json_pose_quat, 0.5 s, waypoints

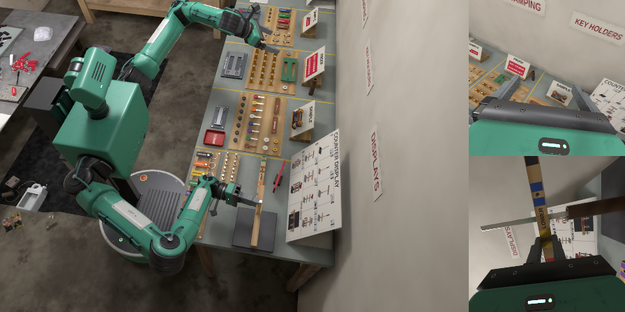R 662 -149 179, 99 -17 0, 0 0 -100, 21. L 627 448 448, 81 29 -51, 34 -94 0, 110. Base. Camera 651 -632 1299, -8 51 -85, 98 17 1
{"right": {"position": [0.662, -0.149, 0.179], "rotation": [0.456, -0.455, 0.539, -0.542], "gripper": 0.021}, "left": {"position": [0.627, 0.448, 0.448], "rotation": [0.085, -0.856, -0.153, -0.487], "gripper": 0.110}, "base": [0.000, 0.000, 0.000]}

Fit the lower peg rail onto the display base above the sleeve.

{"right": {"position": [0.660, -0.148, 0.144], "rotation": [0.455, -0.456, 0.540, -0.543], "gripper": 0.035}, "left": {"position": [0.627, 0.449, 0.448]}}
